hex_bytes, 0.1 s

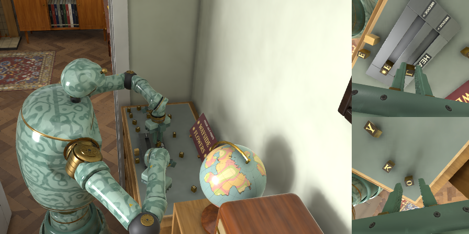R -23 1038 906, 0 100 0, 86 0 -51, 35. L -32 1015 1240, 1 100 -1, 81 0 59, 19. Base. Camera 1941, 3 58 82, 100 -5 0

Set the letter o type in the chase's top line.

800800800800800800AED7D877480C7F97FA957EDD800800800
